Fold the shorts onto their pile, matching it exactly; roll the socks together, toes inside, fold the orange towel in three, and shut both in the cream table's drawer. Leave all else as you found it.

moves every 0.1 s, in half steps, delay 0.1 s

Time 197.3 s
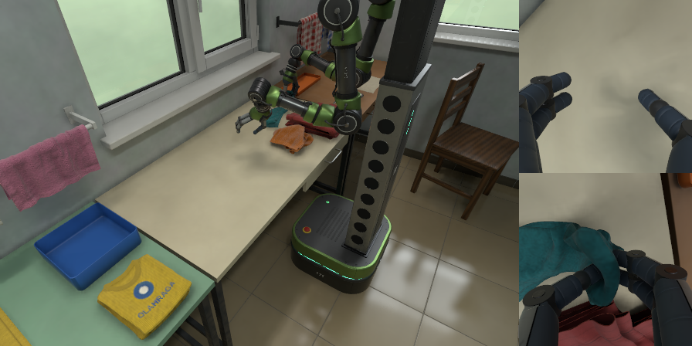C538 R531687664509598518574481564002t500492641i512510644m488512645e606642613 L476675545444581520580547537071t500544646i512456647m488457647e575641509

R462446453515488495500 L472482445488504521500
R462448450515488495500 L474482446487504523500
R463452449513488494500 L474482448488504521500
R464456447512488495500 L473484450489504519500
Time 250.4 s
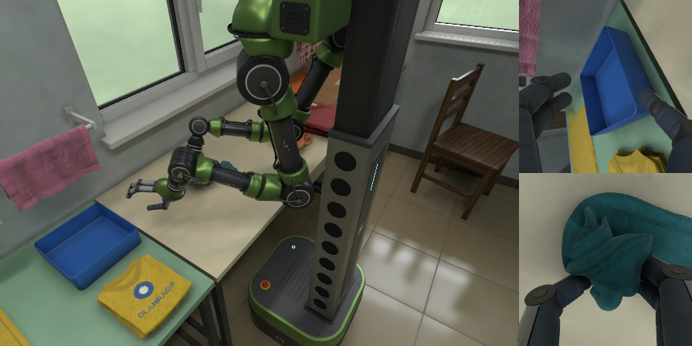C538 R431700491505599510546489588006t500493641i512517645m488517645e522653514 L398670429410544506544588514071t500544646i512456647m488457647e522658430

R498474499482504508500i500482493
R500480500481504510500
R501486503480504511500
R501492505479506513500
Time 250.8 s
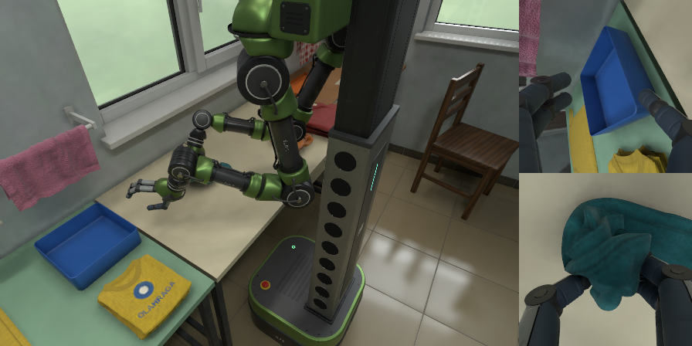C538 R430695491498600497549503587006t500493641i512516645m488516645e525655517 L398670429410544506544589514071t500544646i512456647m488457647e522658430

R502494508475506516500
R503498511471506518500
R505500512468506519500
R505502515468508519500t500518490
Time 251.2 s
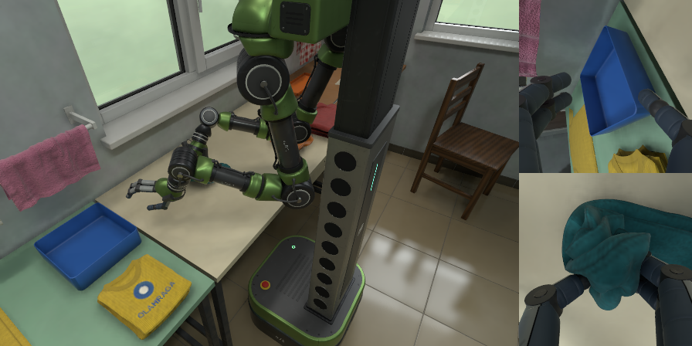C538 R430695492490598484551519584006t500493642i512516645m488516645e530657519 L398670430410544506544589514071t500544646i512456647m488457647e522658430

R504500516471508518500
R504500516474508517500m500483493
R507504516477504517500
R507508516480504514500m500483493
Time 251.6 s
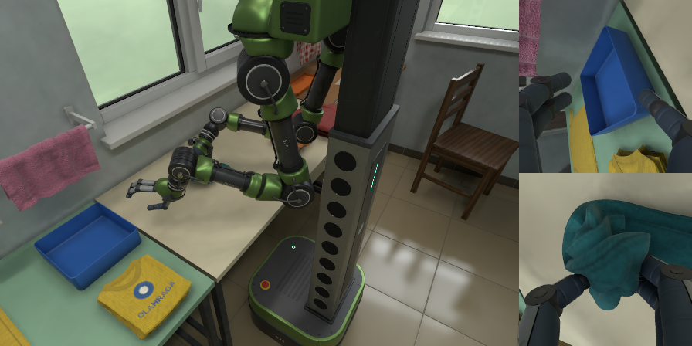C538 R430695494478592467551540576006t500493642i512515645m488515645e538659521 L399670430410544506544589514071t500544646i512456647m488457647e522658430

R509514517481502512500
R509516517482504511500i500483493
R511520518484504512500
R510520515487504511500
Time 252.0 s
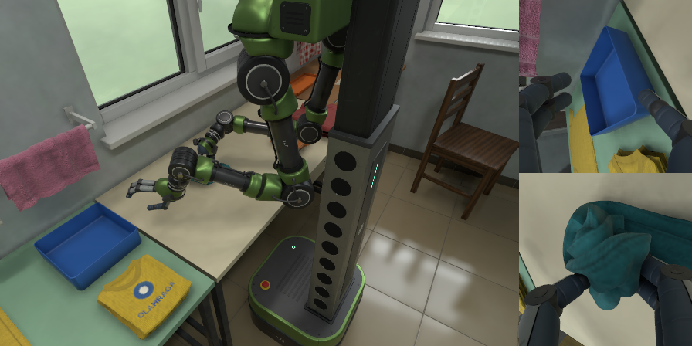C538 R431697497470585457549553570006t500492642i512515645m488515645e542660522 L399670430410544506544589514071t500544646i512456647m488457647e522658430

R509516512489502507500
R507512508492502507500t500519490
R503506506
Ri500483493
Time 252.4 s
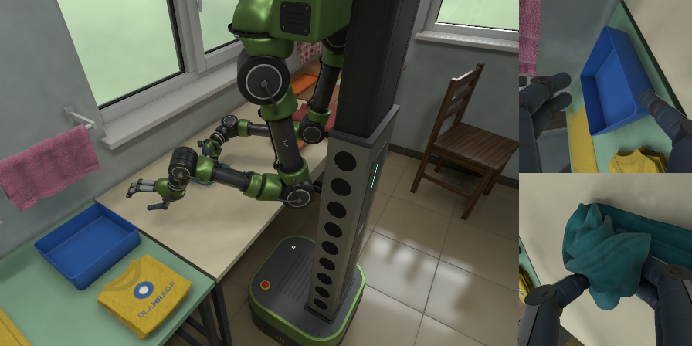C538 R432700499464580451547560564006t500492642i512515645m488515645e545660522 L399669430410544506544589514071t500544646i512456647m488457647e522658430

hold
Rm500483493
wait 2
R502500501
R503500502501500498500
R505502503502500497500
R505500503505500496500t500518491i500484494m500484494
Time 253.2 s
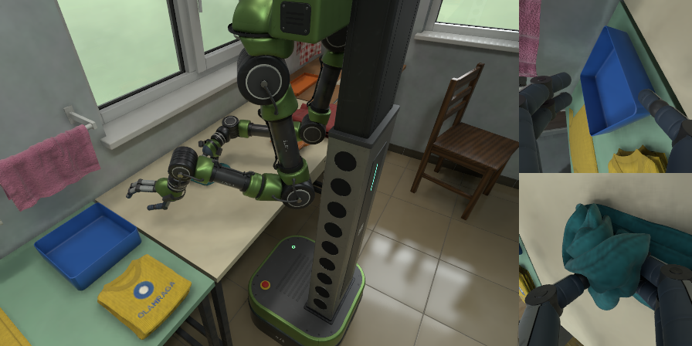C538 R433700500464579451547561564006t500492642i512515645m488515645e546660522 L399670430410544506544589514071t500544646i512456647m488457647e522658430

R506500506506500497500t500515493i500486495m500486495
R506500506506498497500t500514493i500487495m500487495
R508502507506498497500t500509496i500490497m500490497
R506500506506500494500t500497501i500497500m500498500
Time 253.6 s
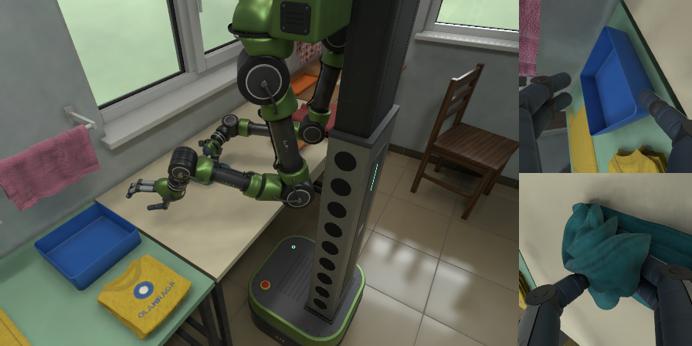C538 R433701501466582454548557567006t500492642i512515645m488515645e546660522 L399670430410544506544589514071t500544646i512456647m488457647e522658430

R506500506506500494500t500490503i500502501m500503501
R505500507507500495500t500487503i500504501m500504501
R507500508506500497500t500487502i500506500m500506500
R508498507507500495500t500490501m500504500
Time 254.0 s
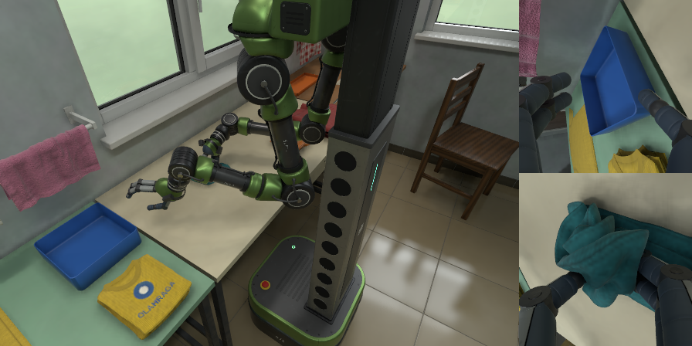C538 R434701502469585457550553569019t500481645i512518647m488518646e545660522 L399670430410544506544589514071t500544646i512456647m488457647e522658430

R508498507508500493500t500491500i500506500m500506500
R506498506512500491500t500495500i500507501m500507501
R506496506515500490500t500498500i500508501m500508501
R506496506519500488500t500498500i500510500m500510500
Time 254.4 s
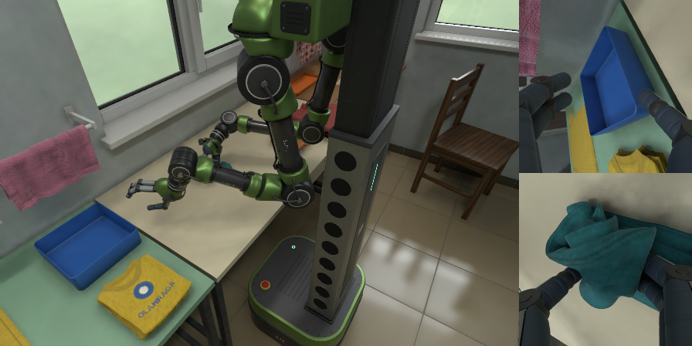C538 R435701504474589464552545572035t500472646i512524647m488524646e545660522 L399669430410544506544589514071t500544646i512456647m488457647e522658430

R507494508520500486500t500499500i500509500m500509500
R508494507520500486500t500497500i500509500m500509500
R506492506520500486500i500508500m500508500
R506490506520500486500t500496500i500508500
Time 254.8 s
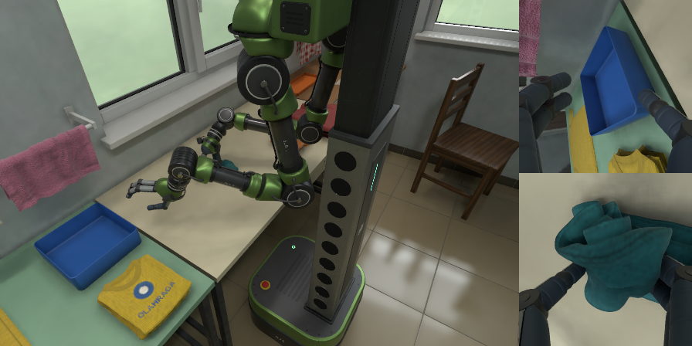C538 R437700505481594473555533577045t500470646i512532646m488532646e543660522 L398670430410544506544589514071t500544646i512456647m488457647e522658430

R506490506520500486500i500501500m500501500
R506490506520500486500t500496500
R504490505522500485500
R502488504522500485500t500497500i500499500m500501500
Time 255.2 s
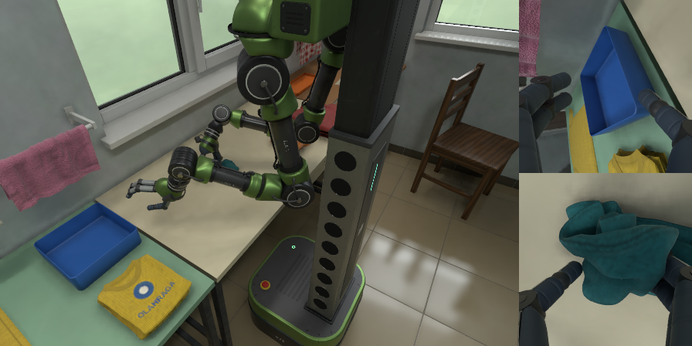C538 R437699507491599487558516580053t500466646i512535647m488535646e538659521 L399670430410544506544589514071t500544646i512456647m488457647e522658430

R505488503522500485500i500501500m500501500
R505488503520500486500t500497500i500502500m500502500
R505488503520500486500
R503488502521500484500t500497500i500503500m500503500
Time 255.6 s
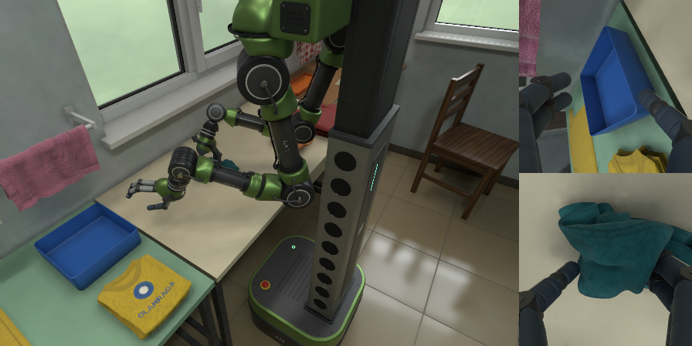C538 R438697507500600500559500581056t500463646i512536647m488536646e533658520 L398670430410544506544589514071t500544646i512456647m488457647e522658430

R503488502520500486500
R503490502519500488500t500498500i500502500
R503492502515500490500
R503492502511500493500
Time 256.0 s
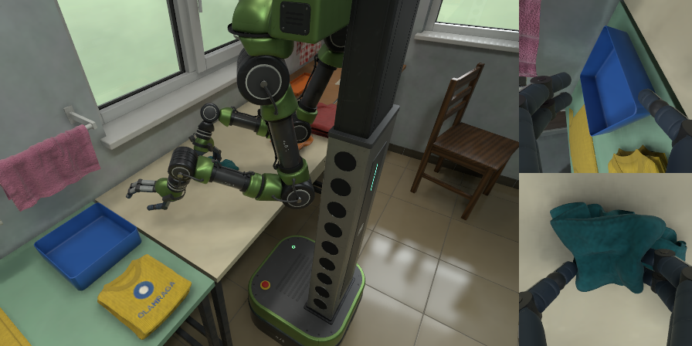C538 R439695508507599511558487580060t500461646i512538647m488538646e530656519 L398670430410544506544589514071t500544646i512456647m488457647e522658430

hold
hold
R502498501
hold
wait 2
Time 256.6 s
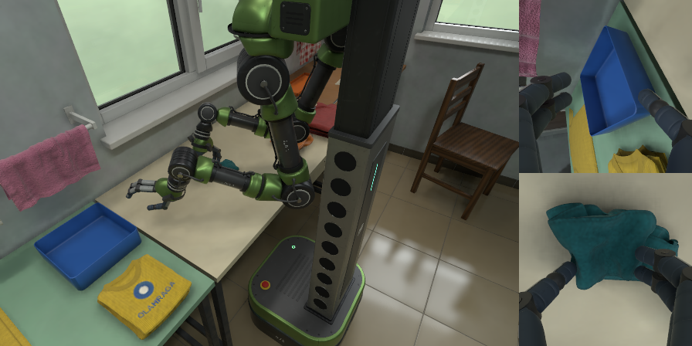C538 R439694508510598515558482580061t500460646i512538647m488538646e528656518 L398670430410544506544589514071t500544646i512456647m488457647e522658430

hold
R502492501496500502500
R503484502492500507500
R504476505484500512500
R508468507480500514500
R510462510476500518500
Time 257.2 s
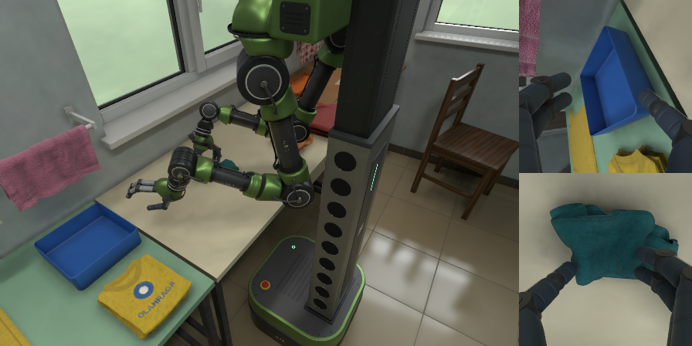C538 R439692508507599510558488580061t500460646i512538647m488538646e529656519 L398670430410544506544589514071t500544646i512456647m488457647e522658430

R511458513472500521500
R512456516473500524500
R512454519474502525500
R515456522476502526500
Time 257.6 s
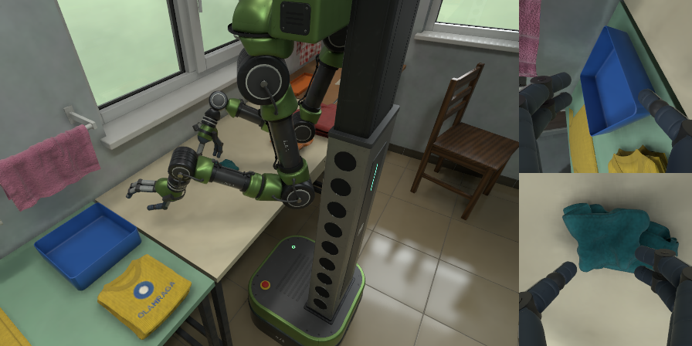C538 R440685510494600494558509581061t500460646i512538647m488538646e535658522 L399670430410544506544589514071t500544646i512456647m488457647e522658430

R516456528476502526500
R518460529479502525500
R518464529480502523500
R514472524485502519500
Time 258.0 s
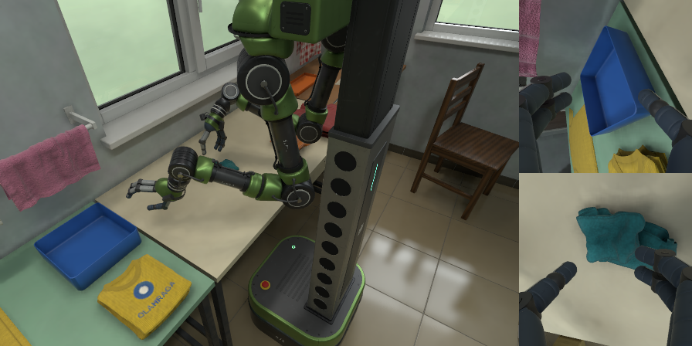C538 R442677515478595479556530577061t500460646i512538647m488538646e543660523 L399670430410544506544589514071t500544646i512456647m488457647e522658430

R511480520488502514500
R507486511493500508500
R504494505
hold
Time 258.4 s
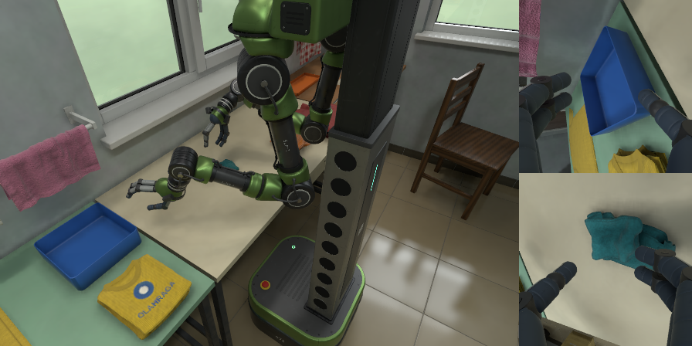C538 R444673518469591472553542574061t500460646i512538647m488538646e548660523 L399669430410544506544589514071t500544646i512456647m488457647e522658430

hold
hold
R503494499 L503494499
R503482499e501484498 L503482499e500484500
R501464498e503466499 L503464499e500466500
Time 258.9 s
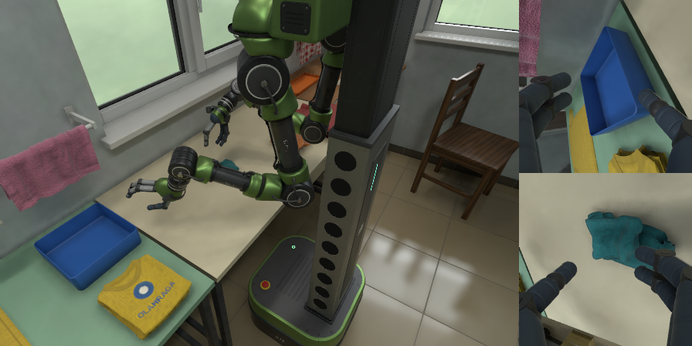C538 R444672518469591472553542574061t500460646i512538647m488538646e548660523 L399669430410544506544589514071t500544646i512456647m488457647e522658430

R501448498e500452500 L503448499e500452500
R503438499e497448501 L503438499e496450500
R503440499e497450501 L503440499e496450500
R502446501e500450500 L500444500e497452501
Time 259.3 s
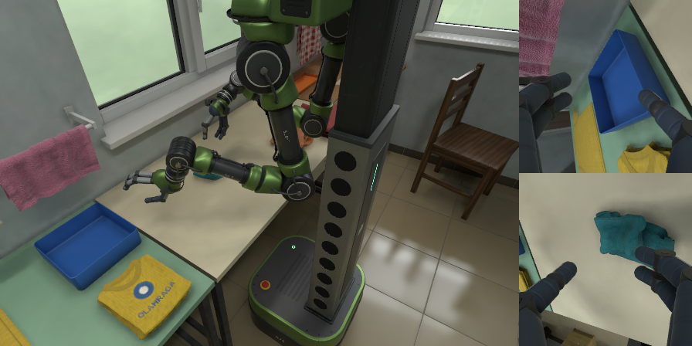C538 R444661518469591472553542574061t500460646i512538647m488538646e547651524 L399658430410544506544588514071t500544646i512456647m488457647e521649430

R502452501e502450501 L500450500e500450500
R502458501e505450499 L500458500e504448500
R503472499e505462499 L503474499e506460501
R503488499
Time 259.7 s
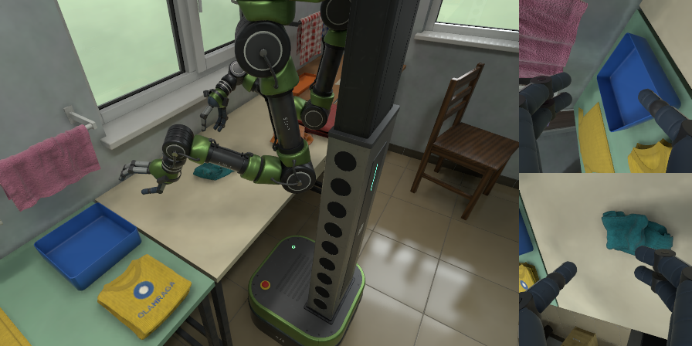C538 R444654518469591472553542574061t500460646i512538647m488538646e548642523 L398651430410544506544589514071t500544646i512456647m488457647e522640430

hold
hold
hold
hold
